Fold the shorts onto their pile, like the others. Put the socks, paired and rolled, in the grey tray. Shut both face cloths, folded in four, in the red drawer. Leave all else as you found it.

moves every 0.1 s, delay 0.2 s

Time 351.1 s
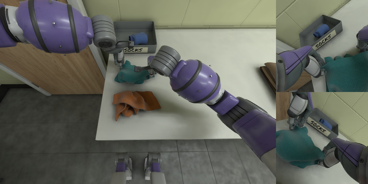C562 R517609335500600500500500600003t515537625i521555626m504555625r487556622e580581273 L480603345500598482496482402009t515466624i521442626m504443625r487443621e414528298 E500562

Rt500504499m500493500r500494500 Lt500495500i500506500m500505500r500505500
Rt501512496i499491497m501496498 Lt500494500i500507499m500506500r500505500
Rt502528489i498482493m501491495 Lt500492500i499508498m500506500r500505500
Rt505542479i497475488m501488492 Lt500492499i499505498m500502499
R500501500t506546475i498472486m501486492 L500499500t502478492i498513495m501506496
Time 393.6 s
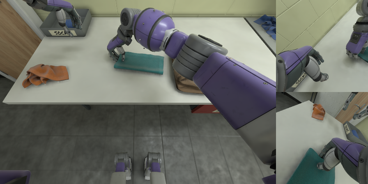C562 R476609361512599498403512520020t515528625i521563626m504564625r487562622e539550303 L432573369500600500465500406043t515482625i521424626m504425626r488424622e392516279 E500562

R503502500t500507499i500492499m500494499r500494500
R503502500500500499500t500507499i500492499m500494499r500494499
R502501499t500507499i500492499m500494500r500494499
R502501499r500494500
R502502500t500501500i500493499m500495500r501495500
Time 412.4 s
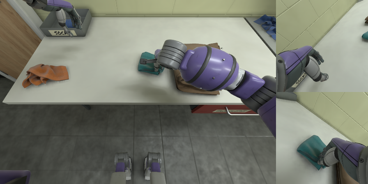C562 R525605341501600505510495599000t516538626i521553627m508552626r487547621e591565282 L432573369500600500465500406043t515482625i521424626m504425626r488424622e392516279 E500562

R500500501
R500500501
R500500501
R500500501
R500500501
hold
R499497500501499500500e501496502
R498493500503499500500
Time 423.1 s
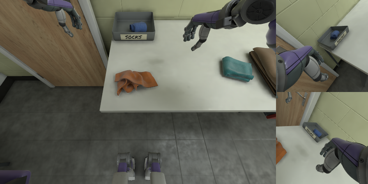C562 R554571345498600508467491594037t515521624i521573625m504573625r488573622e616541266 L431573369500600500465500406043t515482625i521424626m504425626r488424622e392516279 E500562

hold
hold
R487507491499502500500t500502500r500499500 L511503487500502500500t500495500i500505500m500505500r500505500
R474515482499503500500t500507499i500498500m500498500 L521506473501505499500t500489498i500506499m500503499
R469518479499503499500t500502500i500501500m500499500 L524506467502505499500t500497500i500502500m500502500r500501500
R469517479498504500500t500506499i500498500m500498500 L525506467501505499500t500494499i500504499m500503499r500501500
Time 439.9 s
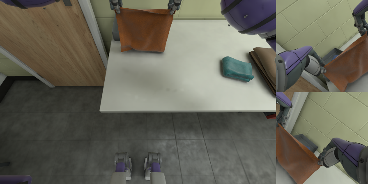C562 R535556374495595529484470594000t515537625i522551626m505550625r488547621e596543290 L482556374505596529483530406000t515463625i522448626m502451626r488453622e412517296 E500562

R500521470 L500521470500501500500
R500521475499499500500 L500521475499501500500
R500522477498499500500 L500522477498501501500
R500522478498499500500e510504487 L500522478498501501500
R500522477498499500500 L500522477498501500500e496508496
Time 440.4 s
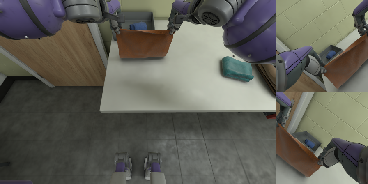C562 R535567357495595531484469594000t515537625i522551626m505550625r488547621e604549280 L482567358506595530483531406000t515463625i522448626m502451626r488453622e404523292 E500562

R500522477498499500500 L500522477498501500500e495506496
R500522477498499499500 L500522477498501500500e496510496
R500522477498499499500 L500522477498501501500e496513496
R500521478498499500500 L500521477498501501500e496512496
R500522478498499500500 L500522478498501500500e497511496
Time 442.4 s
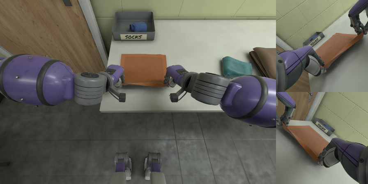C562 R535603318496599517478483596000t515537625i522551626m505550625r488547621e613559258 L482603319504598517477517404000t515463625i522448626m502451626r488453622e400542286 E500562

R499483509496501499500 L499482512495499502500
R499479512495501499500 L499478514494499502500
R499479513495501498500 L500477514493499501500e502477506
R499480512494501498500 L499477514494499501500e504476506
R499481512494501499500 L499478515494499502500e502481505
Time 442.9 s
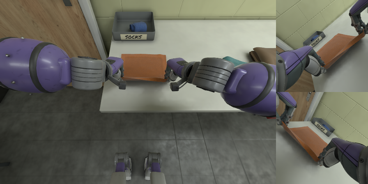C562 R535596322497599511479489597000t515537625i522551626m505550625r488547621e612557263 L482596323502599510478510403000t515464625i522448626m502451626r488453622e400537287 E500562

R500486517493501499500 L500483520492500502500e505486506
R500491523493500498500 L500489526491500502500e508486508
R500494527492500498500e487492522 L499492529491500502500e511487509
R500494527492501498500 L500492529491500502500e512489510
R500494526492501498500 L500492529491500502500e515492511
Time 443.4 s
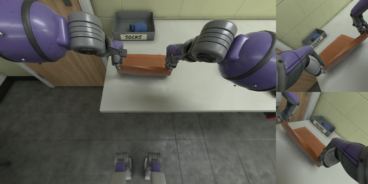C562 R535589331501600499480501598000t515537625i522551626m505550625r488547621e607554273 L481587333499600496478496402000t515464625i522448626m502451626r488453622e403527291 E500562

R500495525492501499500 L499493528491500502500e516493511
R500500524491501499500 L499500527491499501500e517497511
R500507523490501498500 L500507526491499501500
R500509523491501498500 L500510525492499502500
R500509522491501498500 L499511524492499502500
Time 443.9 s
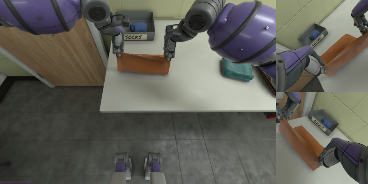C562 R535588344503598482482518597000t515537625i522551626m505550625r488547621e599550284 L481585347496598478479478405000t516464625i522448626m502452626r488453622e411523297 E500562

R500509522491501498500 L499511524491499502500
R500510521491501498500 L499511524491499502500
R500512518492501498500 L500514520492499502500
R500514513493501498500 L499516515494499502500
R500515511493501499500 L499517512494500502500
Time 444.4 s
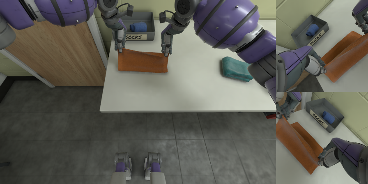C562 R535593355506593464485536592000t515537625i522551626m505550625r488547621e587549293 L481591359493592462482462409000t516464625i522448626m502452625r488453622e425527303 E500562

R500515511493502499500 L499517512494499501500
R500515512494502499500 L500517512494499501500
R500514511494501498500 L500517511494499501500
R500509506 L500510507496500501500
hold
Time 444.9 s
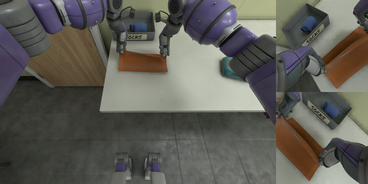C562 R535600360506588452488548587000t515537625i522551626m505550625r488547621e576549299 L481600366491587451484450415000t516464625i522448626m502452625r488453622e439533307 E500562

hold
L499500500
hold
hold
R502503502501501500500 L500504504501500500500
R504507504502501501500 L501507507503500500500
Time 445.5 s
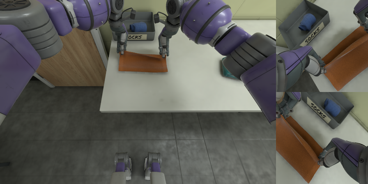C562 R534602361507587451488550586000t515537625i522551626m505550625r488547621e572549300 L481601367491586449484448416000t516464625i522448626m502452625r488453622e444535307 E500562

R505509505502500501500 L501509508504500500500
R504508505502500500500i496475487 L501509508504500499500t505459478i496527486
R503505503503500500500t503530486i497485493m499497497r499506501 L500506506505499499500t503470486i498517492m502505496r499495500
R502502501505500501500t501505496i499505499m499512500r499515501 L499503504506499499500t500494496i499498498m502490499r499487502
R501499499506500501500t499486499i498519500m499518501r499523501 L499501502506500499500t500511499i500485499m501482500r499481501
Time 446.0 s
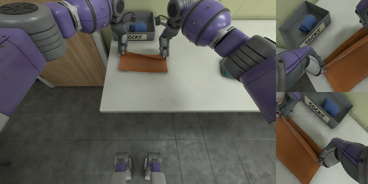C562 R536605363506588453488547587000t515537625i522551626m505550625r488547621e572550299 L482605370491588453484453413000t516464625i522448626m502452625r488453622e446537307 E500562

R500498499506500501500t498481500i494517499m500516500r500517500 L500501501507500499500t500515500i502483499m501484500r500483500e484495499
R500499500505500501500t499479500i496519498m500514500r501509499 L501501501507500499500t500516501i501483499m501484500
R500499500505500501500t500491500i498509499m500507500r501505499 L500500501506500498500t500507501i500493500m501493500r501494499
R500499501505500501500t500499500i500504500 L500501501506500498500t500501500i500499500
R500499500505500501500i501499501r500503500 L500501501507500499500
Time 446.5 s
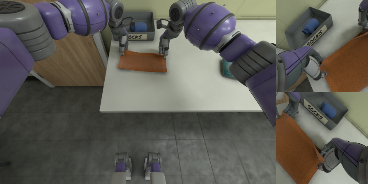C562 R536605364505592462488538592032t515522624i521569625m504569625r487569622e578552297 L482606372493593464484464408029t515476624i521430625m504433625r487432622e439535306 E500562

R500499500505500500500 L500502500507500499500i500502500
R500499500506500501500e509499496 L500501500506500499500
R500499500506500501500 L500501501506500499500
R500499500505500501500 L501501501506500499500
R500500500 L500502500504500499500
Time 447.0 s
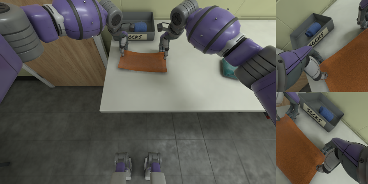C562 R536605364504596471488529595037t515521624i521573625m504573625r487573622e582553294 L482607372495597476483475405032t515477624i521430625m504429625r488429622e433535305 E500562

hold
hold
hold
hold
R500488498505497500500t500497500i500503500m500503500r500503500 L499488499502501499500t500504500i500496500m500497500r500496500
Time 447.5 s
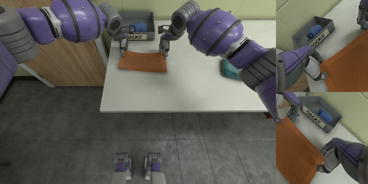C562 R536604365503597476487525596037t515521624i521573625m504573625r487573622e584554293 L482607373497598482483481403032t515477624i521430625m504429625r488429622e430536304 E500562

R500475497509494501500 L499477499505502499500t500505500i500494500m500495500r500494500
R501469496510493502500 L498471499507503499500
R501471495510492502500t500497500i500502500m500502500r500502500 L496473498507503499500
R505476493507490502500i500502500m500502500r500502500 L483476495505504499500e474485490
R509482490503487502500r500502500 L470479492503505499500e467485485
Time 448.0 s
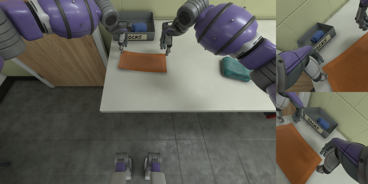C562 R536595364503599488479512597042t515518624i521576625m504576625r487576622e589552291 L482598373497599489479489403042t515481624i521425625m504425625r488424622e426532303 E500562

R511484489502485502500 L463480490502506499500
R511485488502485501500 L462481489502506499500
R512486488502486501500 L462482489502506499500
R512485489502486501500 L462481489501506499500
R512485489501486501500 L463481490501506499500
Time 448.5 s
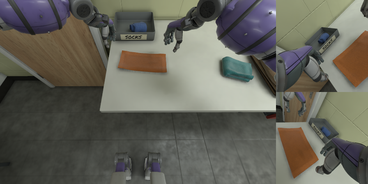C562 R541585358502600496455505589046t515516624i521577625m504577625r487578622e599549284 L465587368499600496470496405042t515482624i521424625m504424625r488424622e409526295 E500562

R512485489501486502500 L463481490502506499500
R512485488502485502500 L461481489502506499500e475493473
R511486489502486501500 L465483490502506500500
R507491494501492500500 L478489494
hold
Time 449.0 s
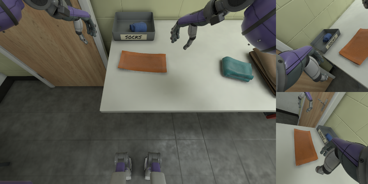C562 R548577353500600500433500574046t515516624i521577625m504577625r487578622e607545278 L445577363500600500459500409042t515482624i521424625m504424625r488424622e393523281 E500562

R500501500499500500500
hold
R497500500500499500500t500498500i500501500m500502500r500502500
R484503502500495500500
R469507504499492499500i500501500m500501500r500501500
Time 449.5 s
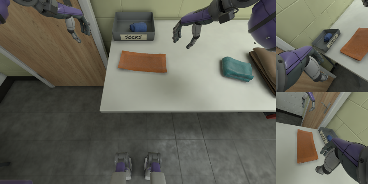C562 R548576351500600500430500571046t515516624i521577625m504578625r487578622e608544277 L441575362500600500457500410042t515482624i521424625m504424625r488424622e390523278 E500562

R461509505499490499500i500501500
R461509505499490499500e477503522
R461509505499489499500
R462508505500490499500
R461509505500490499500
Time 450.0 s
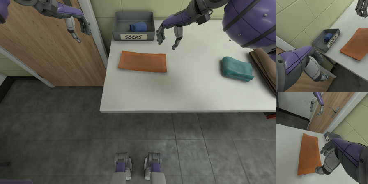C562 R531579354502600499419502559049t514515624i521579625m504579625r487579622e599546285 L441575362499600500457500410042t515482624i521424625m504424625r488424622e391522278 E500562

R461509505500490499500
R461508505500489499500
R462509504500489499500
R461509504499490500500
R462509505499490500500
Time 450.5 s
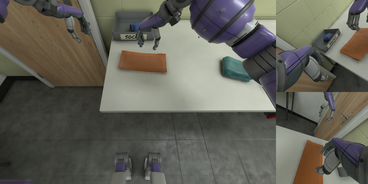C562 R511584356504600499409505542049t514515624i521579625m504579625r487579622e583548296 L441575362499600500457500410042t515482624i521424625m504424625r488424622e390522278 E500562

R466514505500490499500
R471520504501491499500
R474522503501492499500
R474522503500491499500
R473522504500491499500
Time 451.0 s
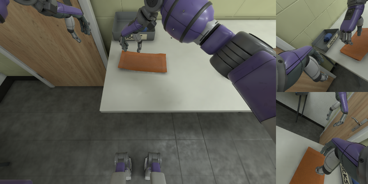C562 R493592359506600498403506525049t514515624i521579625m504579625r487579622e564549302 L441575362499600500457500410042t515482624i521424625m504424625r488424622e391522278 E500562

R475522504500492499500 L499500500
R484521502500495499500
R495520501
R501520500e497505498
R501518500
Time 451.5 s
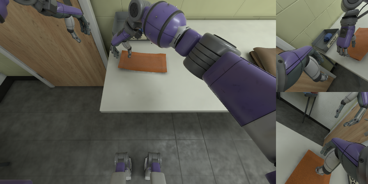C562 R482603360508600498401508512049t514515624i521579625m504579625r487579622e547551303 L441575362500600500457500410042t515482624i521424625m504424625r488424622e391522278 E500562

R500511500
hold
Rt501501500
hold
Rt501503500i500498500m500497500r500497500
R501502500t501505500i500495500m500495500r500495500
R502502500r500495500
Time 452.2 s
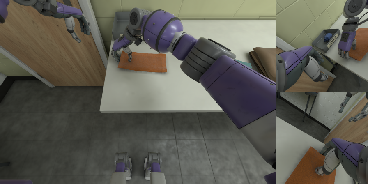C562 R482609361508600499401508512050t514514624i521578625m504579625r487579622e545553302 L441575362500600500457500410042t515482624i521424625m504424625r488424622e390522278 E500562

R503501500t500505500i500495500m500495500r500495500
R504501499t500505500i500495500m500495500r500495500
R503501499500500499500i500495500m500495500r500495500
R503501500t500504500i500495500m500495500r500495500
R503501500t500504500i500495500m500495500r500495500
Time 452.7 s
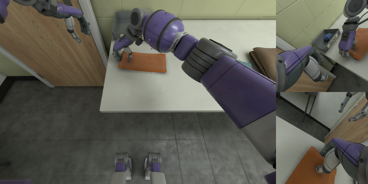C562 R483609360508600499401508512037t515519624i521571625m504571625r487571622e546553302 L441575362500600500457500410042t515482624i521424625m504424625r488424622e390522278 E500562

R503501500t500504500i500495500m500495500r500495500
R503502500t500505500i500495500m500495500r500495500
R503502500t500505500i500495500m500495500r500495500
R504501500t500505500i500495500m500495500r500495500
R504502499500500499500t500505500i500495500m500495500r500495500
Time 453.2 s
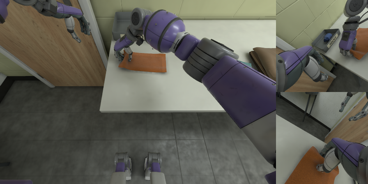C562 R484609360509600499401509512026t515523624i521564625m504564625r487564622e547553302 L441575362500600500457500410042t515482624i521424625m504424625r488424622e390522278 E500562

R503502499t500505500i500495500m500495500r500495500
R503502500t500505500i500494500m500495500r500495500
R503502500t500506500i500494500m500494500r500495500
R504502500t500506500i500493500m500494500r500494500
R504502500i500493499m500493499r500494500
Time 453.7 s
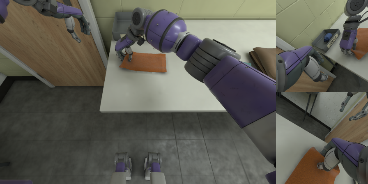C562 R485609360510599499401510512014t515528625i521557626m504558626r487556622e548553302 L441575362500600500457500410042t515482624i521424625m504424625r488424622e390522278 E500562

R504502500499500499500t500502499i500491498m500492498r500494500
Rm500492498r500495500
R502501500500500500500t501519495i499490496m501494497
R503494499500500502500t503535487i498483492m501492495
R504486499500500503500t505546478i497478488m501489493
